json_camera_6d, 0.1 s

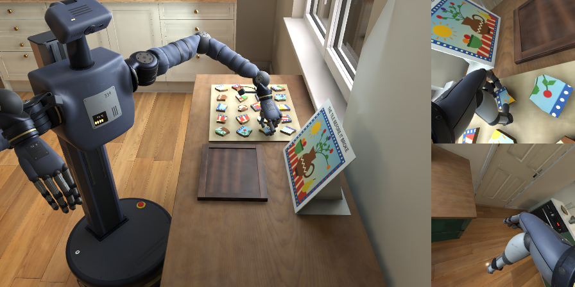R -358 108 814, 1 79 61, 77 39 -51, 96, tips 15 -12 123, 21 106 124, 4 106 125, -13 107 122, -28 104 102. L 218 -51 1502, 0 79 61, -40 -56 73, 24, tips 17 -20 107, 17 -74 108, 6 -44 66, -10 -40 59, -21 -40 54. Base. Camera 891, -1 -79 -61
{"right": {"position": [-0.358, 0.108, 0.814], "rotation": [0.643, -0.470, 0.604, 0.766, 0.386, -0.514], "gripper": 0.096, "thumb": [0.015, -0.012, 0.123], "index": [0.021, 0.106, 0.124], "middle": [0.004, 0.106, 0.125], "ring": [-0.013, 0.107, 0.122], "little": [-0.028, 0.104, 0.102]}, "left": {"position": [0.218, -0.051, 1.502], "rotation": [-0.918, 0.243, -0.312, -0.396, -0.562, 0.727], "gripper": 0.024, "thumb": [0.017, -0.020, 0.107], "index": [0.017, -0.074, 0.108], "middle": [0.006, -0.044, 0.066], "ring": [-0.010, -0.040, 0.059], "little": [-0.021, -0.040, 0.054]}, "base": [0.000, 0.000, 0.000]}

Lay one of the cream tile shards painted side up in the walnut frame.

{"right": {"position": [-0.358, 0.108, 0.814], "rotation": [0.643, -0.470, 0.604, 0.765, 0.386, -0.515], "gripper": 0.096, "thumb": [0.015, -0.012, 0.123], "index": [0.021, 0.106, 0.124], "middle": [0.004, 0.106, 0.125], "ring": [-0.013, 0.107, 0.122], "little": [-0.028, 0.104, 0.102]}, "left": {"position": [0.218, -0.056, 1.498], "rotation": [-0.918, 0.243, -0.312, -0.395, -0.561, 0.727], "gripper": 0.009, "thumb": [0.017, -0.025, 0.105], "index": [0.017, -0.067, 0.106], "middle": [0.006, -0.044, 0.063], "ring": [-0.010, -0.041, 0.057], "little": [-0.021, -0.041, 0.052]}, "base": [0.000, 0.000, 0.000]}
